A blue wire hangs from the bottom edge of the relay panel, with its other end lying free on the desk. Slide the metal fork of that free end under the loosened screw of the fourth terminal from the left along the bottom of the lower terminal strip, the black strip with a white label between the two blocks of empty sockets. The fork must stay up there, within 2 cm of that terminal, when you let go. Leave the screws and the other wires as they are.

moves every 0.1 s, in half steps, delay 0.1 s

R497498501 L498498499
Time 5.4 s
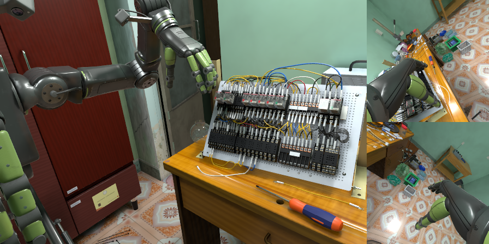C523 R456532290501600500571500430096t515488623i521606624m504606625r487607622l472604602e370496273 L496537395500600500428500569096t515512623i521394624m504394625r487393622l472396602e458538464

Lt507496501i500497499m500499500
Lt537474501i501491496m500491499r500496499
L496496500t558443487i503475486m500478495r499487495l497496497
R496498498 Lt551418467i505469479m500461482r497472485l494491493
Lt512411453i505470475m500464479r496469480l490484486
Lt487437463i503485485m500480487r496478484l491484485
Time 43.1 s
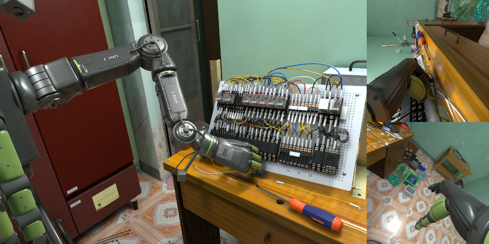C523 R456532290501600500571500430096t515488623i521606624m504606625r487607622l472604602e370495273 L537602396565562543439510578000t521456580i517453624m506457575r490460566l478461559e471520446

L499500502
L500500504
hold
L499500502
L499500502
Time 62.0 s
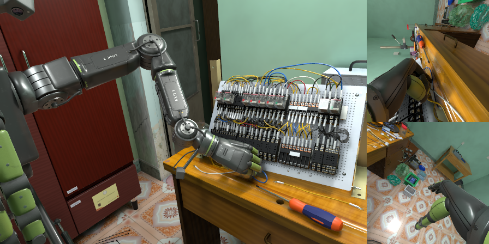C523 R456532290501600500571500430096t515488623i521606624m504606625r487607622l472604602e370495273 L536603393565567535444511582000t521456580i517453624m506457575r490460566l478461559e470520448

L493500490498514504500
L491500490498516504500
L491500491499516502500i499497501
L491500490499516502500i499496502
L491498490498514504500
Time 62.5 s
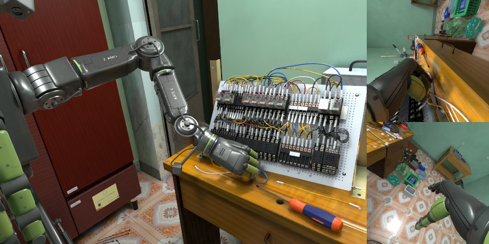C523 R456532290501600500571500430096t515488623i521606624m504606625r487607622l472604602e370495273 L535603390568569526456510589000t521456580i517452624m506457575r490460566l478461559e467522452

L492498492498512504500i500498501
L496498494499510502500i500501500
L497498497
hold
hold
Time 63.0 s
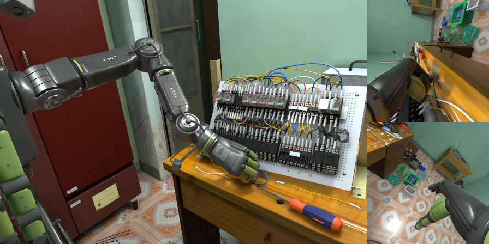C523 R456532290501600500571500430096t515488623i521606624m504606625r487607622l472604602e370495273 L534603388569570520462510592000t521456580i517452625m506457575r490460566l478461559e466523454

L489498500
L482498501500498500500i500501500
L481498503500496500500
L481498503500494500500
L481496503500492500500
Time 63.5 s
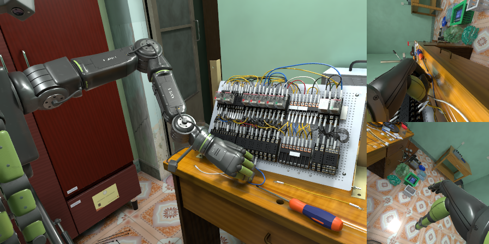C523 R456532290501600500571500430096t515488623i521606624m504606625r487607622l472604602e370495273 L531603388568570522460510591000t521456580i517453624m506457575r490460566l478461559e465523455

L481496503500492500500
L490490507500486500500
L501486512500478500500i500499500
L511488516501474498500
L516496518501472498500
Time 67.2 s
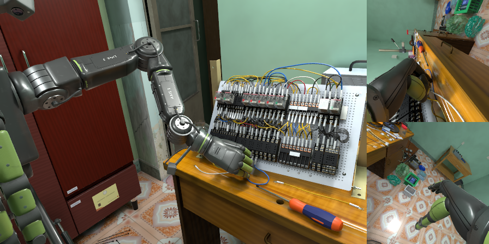C523 R456532290501600500571500430096t515488623i521606624m504606625r487607622l472604602e370495273 L531603391563571530448510585000t521456580i517452625m506457575r490460566l478461559e467522453

L496498489497512501500
L496498489497512501500
L496500489500512500500
L495498487500512500500i499498501
L494498489499512502500
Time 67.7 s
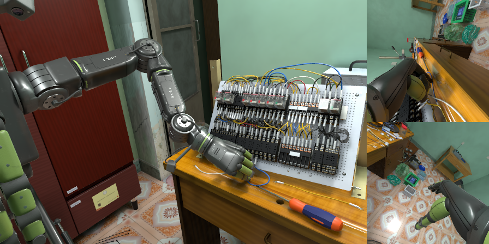C523 R456532290501600500571500430096t515488623i521606624m504606625r487607622l472604602e370495273 L531603388566572523458510590000t521456580i517453624m506457575r490460566l478461559e466523455

L494498489499512502500
L494498489499512502500i500499500
L494498489499510502500
L495498491499508502500
L495500496499506502500i499497501
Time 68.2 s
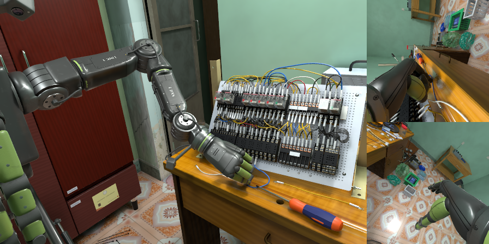C523 R456532290501600500571500430096t515488623i521606624m504606625r487607622l472604602e370495273 L530603385566573515467510594000t521456580i517453624m506457575r490460566l478461559e465523456

Li499498501
hold
hold
hold
L499500497500502500500
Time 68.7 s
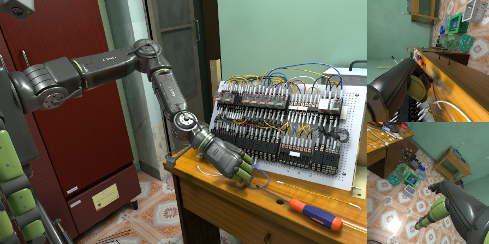C523 R456532290501600500571500430096t515488623i521606624m504606625r487607622l472604602e370495273 L530603384566574514469510595000t521456580i517453624m506457575r490460566l478461559e465524456

L498498495
L495498491499504502500i499497501
L494498489498504504500i499496501
L495498487498506504500
L496498485498506504500
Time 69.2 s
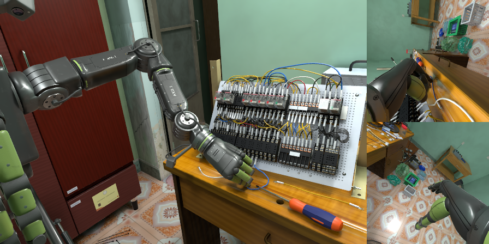C523 R456532290501600500571500430096t515488623i521606624m504606625r487607622l472604602e370495273 L529603382565575511473510596000t521456580i517454624m506457575r490460566l478461559e466523455

L496498485498506504500i499495501
L495498487498506504500
L495498487498506504500
L495498487500506504500
L494498489i499494502
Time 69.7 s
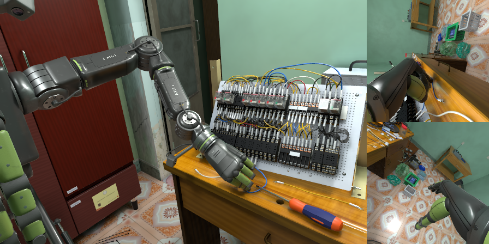C523 R456532290501600500571500430096t515488623i521606624m504606625r487607622l472604602e370495273 L528603378563577506478510597000t521456580i517454624m506457575r490460566l478461559e467521452

L495498491499504502500
Li499493502
hold
hold
Li499496501
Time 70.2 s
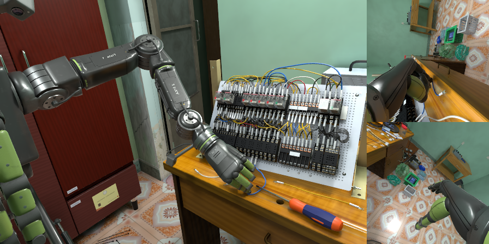C523 R456532290501600500571500430096t515488623i521606624m504606625r487607622l472604602e370495273 L528603376562578505480510597000t521456580i517451625m506457575r490460566l478461559e468520452

hold
L496494500500498500500
L491486500500494500500
L491480500499488502500
L493478501498482504500i500499500
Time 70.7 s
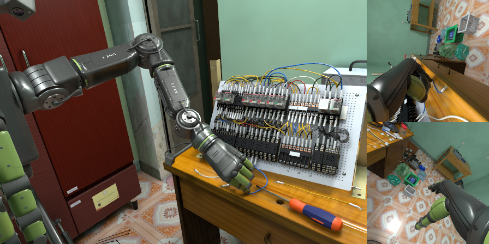C523 R456533290500600500571500430096t515488623i521606624m504606625r487607622l472604602e370495273 L527601377561579508475510596000t521456580i517450625m506457575r490460566l478461559e467518451

L491476500498478505500i500501500
L491472500499472508500i500501500
L492474503496470509500
L493480501495470506500
L497486503495470506500
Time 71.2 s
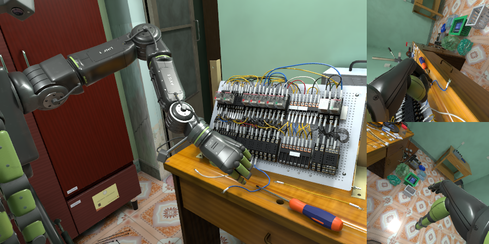C523 R456532290501600500571500430096t515488623i521606624m504606625r487607622l472604602e370495273 L525595377552583519451511586000t521456580i517452624m506457575r490460566l478461559e468512447

L497488503495470506500
L497488501495470506500
L497488501495470506500
L497486503493470506500
L497486503493470506500
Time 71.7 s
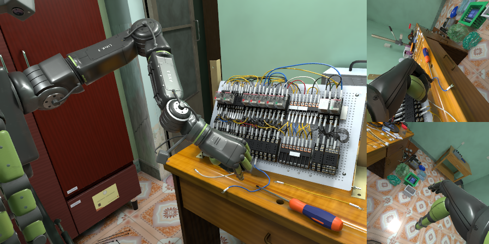C523 R456532290501600500571500430096t515488623i521606624m504606625r487607622l472604602e370495273 L524593378540587527428512568000t521456580i517453624m506457575r490460566l478461559e470508442

L497488503495470506500
L499486502495470506500
L497486503495470506500
L497488503495470506500
L497488503493470506500
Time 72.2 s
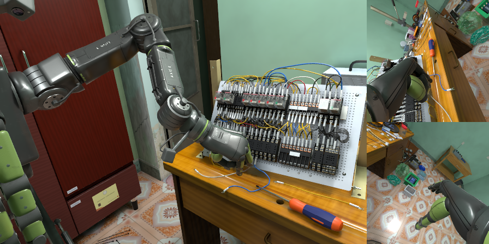C523 R456532290501600500571500430096t515488623i521606624m504606625r487607622l472604602e370495273 L523591379526591531411510544000t521456580i517453624m506457575r490460566l478461559e472505437

L498486504493470506500
L498486504495470506500
L497488503495472506500
L497490503496478505500
L497492503496482505500
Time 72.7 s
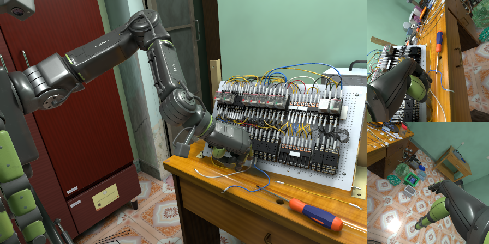C523 R456532290501600500571500430096t515488623i521606624m504606625r487607622l472604602e370495273 L523588380512594531402506519000t521456580i517453624m506457575r490460566l478461559e472503433

L497492501497486503500
L499494502499492502500
L497496501500496500500
L498496499
hold
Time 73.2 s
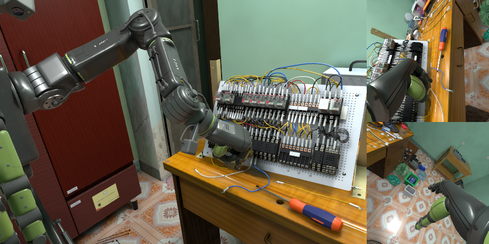C523 R456532290501600500571500430096t515488623i521606624m504606625r487607622l472604602e370495273 L523587380508595530401505511000t521456580i517453624m506457575r490460566l478461559e473503432

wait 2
Lt499499504i499495502
Lt498503521i498481504
Lt496523540i497461503
Lt495547539i499452499
Lt496549523l501500500
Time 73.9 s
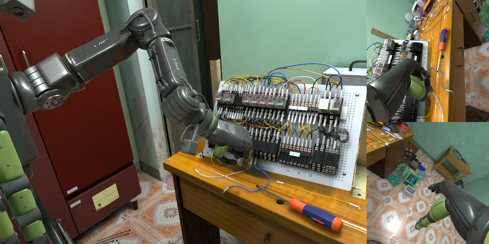C523 R456532290501600500571500430096t515488623i521606624m504606625r487607622l472604602e370495273 L523587380509595530401505511023t517475619i514417628m506457575r490460566l478461559e473503432

Lt498534505i501480496
Lt499517497i500491497
hold
Lt500504499i500497499
hold
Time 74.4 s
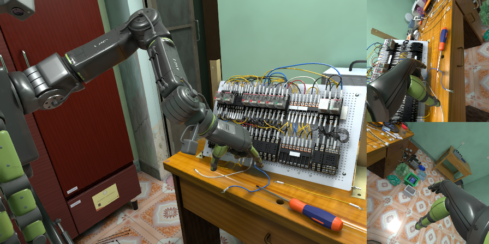C523 R456532290501600500571500430096t515488623i521606624m504606625r487607622l472604602e370495273 L523587380509595530401505511071t515512623i515395624m506457575r490460566l479461559e473503432

hold
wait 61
R497500501 L497496501
R497506501e502508501 Le498500499
R496512500e502516501 Le495504502
R496518498e502522501 Le493512506
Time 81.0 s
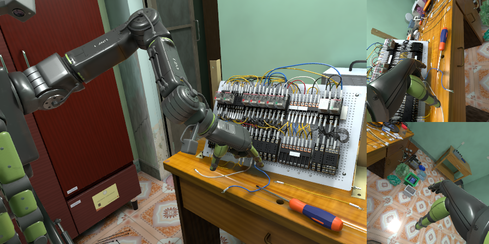C523 R456534290501600500571500430096t515488623i521606624m504606625r487607622l472604602e370497273 L523587381509595530401505511072t515512623i515394624m506457575r490460566l479461559e472503432

R496520498e501524503 Le494518508
R497526501e501528503 L498494499e491520509
R497530501e502534501 Le491522509
R497534501e502538501 Le491524509
R498536499e502540501 Le491528511
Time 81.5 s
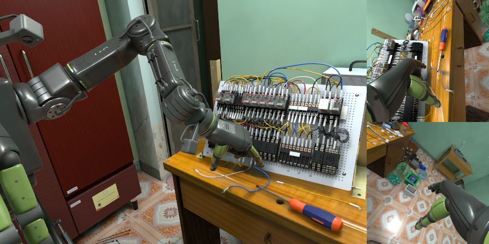C523 R456541290501600500571500430096t515488623i521606624m504606625r487607622l472604602e370506273 L523587381509595530401505511072t515512623i515394624m506457575r490460566l479461559e470509434

R496538498e502540501 Le491528509
R496538500e502540501 Le490526509
R497540501e502542501 Le490528507
R498540499e502542501 Le490530507
R498536499e501540503 Le490530507
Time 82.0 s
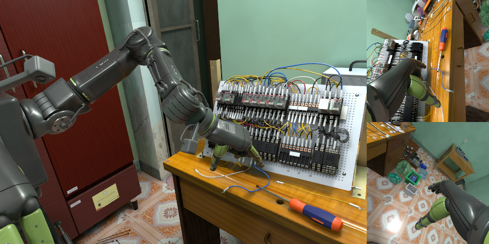C523 R456553290501600500571500430096t515488623i521606624m504606625r487607622l472604602e370517273 L522587381508595530401505511072t515512623i515394624m506457575r490460566l479461559e467516437

R496534500e501538503 Le491530505
R497532501e502534501 Le493526506
R498526499e502530501 L498498499e494522504
R498522499e502526501 Le495518502
R497518501e502520501 Le496514500
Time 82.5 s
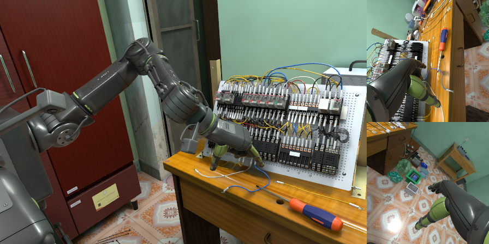C523 R456562290501600500571500430096t515488623i521606624m504606625r487607622l472604602e370526273 L522587381508595530401505511072t515512623i515394624m506457575r490460566l479461559e465523438

R497512501e502514501
R496506500 L498498499
hold
R498500499
R498500499
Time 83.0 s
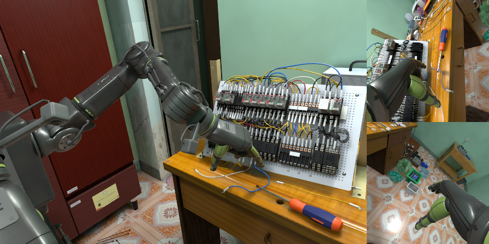C523 R456565290501600500571500430096t515488623i521606624m504606625r487607622l472604602e370528273 L523587380508595530401505511072t515512623i515394624m506457575r490460566l479461559e465524438

hold
hold
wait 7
L497496501500496500500t500485501i500516501
L497496501498492499500t500484501i500518498
L496498498498488499500t500486499i500516495
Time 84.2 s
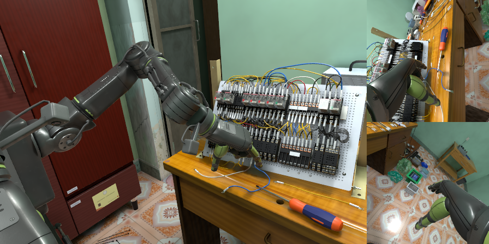C523 R456565290501600500571500430096t515488623i521606624m504606625r487607622l472604602e370528273 L522587381507595530400505508053t515501625i515408625m506457575r490460566l479461559e465524437

L496498500496482498500t500491494i501514483
L496498500496476498500t500489486i501511485
L496498500496472500500t500490484i501510489
L494498499496472500500t501491487i501509497
L496498500495470498500t501489494i501512500
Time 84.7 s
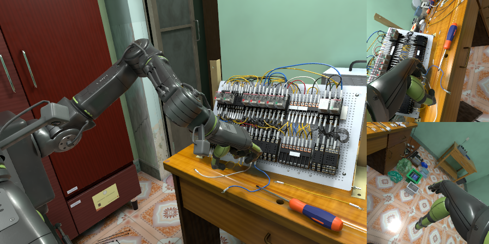C523 R456565290501600500571500430096t515488623i521606624m504606625r487607622l472604602e370528273 L521588380501596527401505486028t516484608i517427607m506457575r490460566l479461559e466522432

L496498500495470498500t501490498i501512500
L493498501496470500500t501489500i501507501
L493498501496472500500i501505500
L496498500496472498500t501495500
L496498500496470498500t500495500i500501500
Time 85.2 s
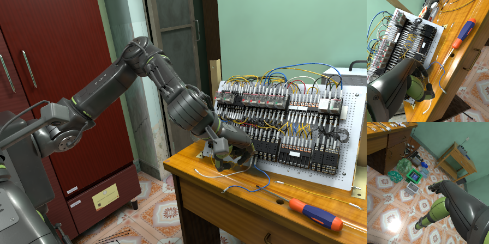C523 R456565290501600500571500430096t515488623i521606624m504606625r487607622l472604602e370528273 L520588380496597522409505459008t517470607i518439608m506457575r490460566l479461559e467520426

L493498501494470499500t499503499i500504499m500499499r500500499l500500499
L493498501494470499500t500501500i500501500m500499500r500500501l501500500
L495498502496470500500t500501499r500500501
L496498500496472500500t501497499i501502499m500500499r500500499l500500499
L494500499496472498500t500499500i500500499m500501500r500500499l500500501
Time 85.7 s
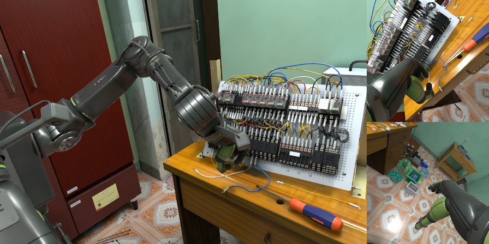C523 R456565290501600500571500430096t515488623i521606624m504606625r487607622l472604602e370528273 L519588380491598515424503435006t517470606i518440608m506456574r490460566l479461559e468520421

L493498501496472498500t500498500i500502499m500500499l500500499
L495498502494470499500t500498501i499498501m500500501r500500501l500500501
L495500502494470499500t500498499i500501500m500499500r500499500
L495500502496472498500t500498500i500499501m500500501r500500501
L493502501499472497500t500499500i500499500
